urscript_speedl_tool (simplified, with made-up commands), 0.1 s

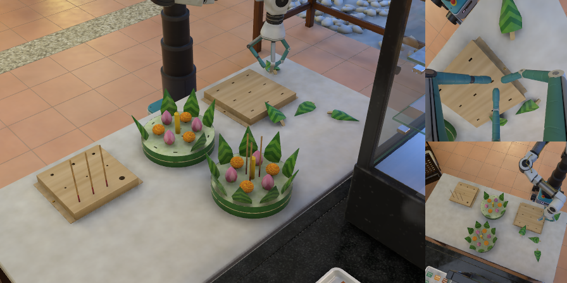R 190 998 1655, -5 100 -3, 87 3 -49, 23, tips 0 -18 168, 16 9 168, -15 9 168. Base. Camera 1056, -1 62 78, 100 1 0

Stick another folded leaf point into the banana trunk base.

speedl(in_tool([0.192, 0.023, 0.103, -0.10, 0.10, -0.50]), a=5)
rq_move(223)
set_thumb([0.000, 0.000, 0.000])
set_index([0.000, 0.000, 0.000])
set_middle([0.000, 0.000, 0.000])
set_base([0.000, 0.000, 0.00])
